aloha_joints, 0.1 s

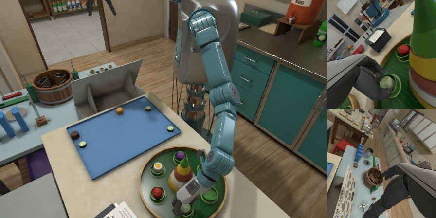R joints 106 2 -66 80 60 -106 69, 504 35 479, 0 0 -100, 100 0 0, 96, tips 15 -12 123, 21 106 124, 4 106 125. L joints -19 45 64 50 68 -57 -50, 155 781 49, 1 1 -100, -86 -51 -1, 42, tips 15 -18 124, 21 -75 125, 4 -75 125. Torso joints 375. Base. Camera 240 1146 813, -2 -76 -65, -100 3 0
[-0.323, 0.791, 1.120, 0.873, 1.185, -1.003, -0.875, 0.44, 0.015, -0.018, 0.124, 0.021, -0.075, 0.125, 0.004, -0.075, 0.125, 1.858, 0.031, -1.152, 1.401, 1.053, -1.855, 1.200, 1.00, 0.015, -0.012, 0.123, 0.021, 0.106, 0.124, 0.004, 0.106, 0.125, 0.375, 0.000, 0.000, 0.000]

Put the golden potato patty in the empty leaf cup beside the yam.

[-0.367, 0.763, 1.112, 1.060, 1.147, -1.054, -0.738, 0.49, 0.015, -0.015, 0.124, 0.021, -0.078, 0.125, 0.004, -0.078, 0.125, 1.858, 0.031, -1.152, 1.400, 1.052, -1.854, 1.199, 1.00, 0.015, -0.012, 0.123, 0.021, 0.106, 0.124, 0.004, 0.106, 0.125, 0.375, 0.000, 0.000, 0.000]
